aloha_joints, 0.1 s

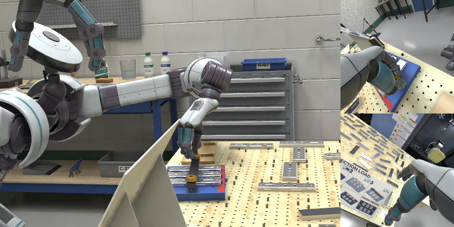R joints 32 116 32 52 112 -92 -22, 560 -809 444, 0 0 -100, 100 0 0, 119, tips 21 -14 152, 30 130 154, 6 130 155. L joints 131 37 -83 105 123 -72 -47, 629 -21 72, 0 0 -100, 39 92 0, 16, tips 31 -41 152, 33 -74 152, 9 -79 154. Torso joints 274. Camera 944 -1650 521, -22 96 -19, 97 22 -6
[2.293, 0.641, -1.443, 1.825, 2.145, -1.265, -0.815, 0.13, 0.031, -0.041, 0.152, 0.033, -0.074, 0.152, 0.009, -0.079, 0.154, 0.559, 2.017, 0.560, 0.908, 1.960, -1.611, -0.384, 1.00, 0.021, -0.014, 0.152, 0.030, 0.130, 0.154, 0.006, 0.130, 0.155, 0.274]

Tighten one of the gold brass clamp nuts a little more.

[2.294, 0.638, -1.444, 1.821, 2.145, -1.267, -0.815, 0.13, 0.030, -0.041, 0.152, 0.033, -0.075, 0.152, 0.009, -0.080, 0.154, 0.558, 2.017, 0.560, 0.907, 1.960, -1.611, -0.384, 1.00, 0.021, -0.014, 0.152, 0.030, 0.130, 0.154, 0.006, 0.130, 0.155, 0.274]
